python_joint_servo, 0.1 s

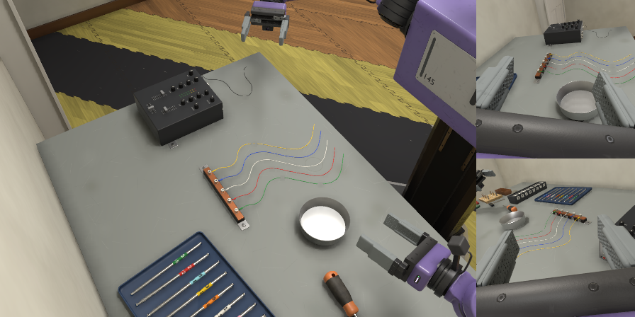R joints 120 136 63 115 130 76 -103, 365 -439 193, 68 73 -7, 73 -68 -1, 94. L joints 129 71 30 108 38 -57 56, 500 186 194, 23 -97 -7, -92 -20 -35, 94. Torso joints 682. Base. Camera 937 431 991, -30 -54 -79, -86 51 -3
right.servo_j([2.101, 2.379, 1.108, 2.008, 2.275, 1.331, -1.799])
right.gripper.move(0.094)
left.servo_j([2.249, 1.233, 0.532, 1.888, 0.657, -1.003, 0.969])
left.gripper.move(0.094)
torso.move(0.682)
base.move(0.000, 0.000, 0.000)

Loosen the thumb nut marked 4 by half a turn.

right.servo_j([2.102, 2.375, 1.106, 2.007, 2.276, 1.328, -1.797])
left.servo_j([2.244, 1.228, 0.534, 1.882, 0.662, -1.006, 0.968])
base.move(0.002, 0.000, 0.004)
